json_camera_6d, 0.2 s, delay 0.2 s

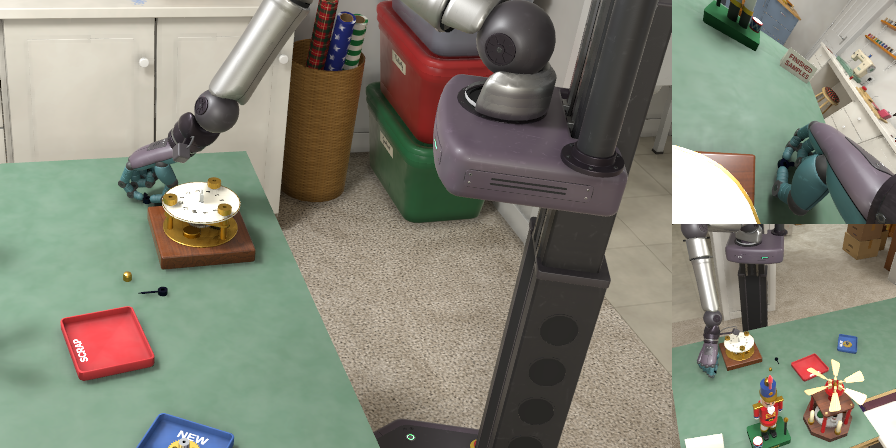R -345 -40 1813, -13 83 54, -97 -22 9, 4, tips 18 33 106, 18 59 108, 7 45 65, -10 42 57, -22 41 52. Base. Camera 977, 11 -84 -54
{"arm": {"position": [-0.345, -0.040, 1.813], "rotation": [-0.191, 0.513, -0.837, -0.972, -0.215, 0.089], "gripper": 0.004, "thumb": [0.018, 0.033, 0.106], "index": [0.018, 0.059, 0.108], "middle": [0.007, 0.045, 0.065], "ring": [-0.010, 0.042, 0.057], "little": [-0.022, 0.041, 0.052]}, "base": [0.000, 0.000, 0.000]}

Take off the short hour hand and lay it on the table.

{"arm": {"position": [-0.346, -0.036, 1.815], "rotation": [-0.191, 0.513, -0.837, -0.973, -0.215, 0.090], "gripper": 0.000, "thumb": [0.018, 0.035, 0.105], "index": [0.019, 0.055, 0.106], "middle": [0.007, 0.045, 0.065], "ring": [-0.010, 0.042, 0.057], "little": [-0.021, 0.041, 0.052]}, "base": [0.000, 0.000, 0.000]}
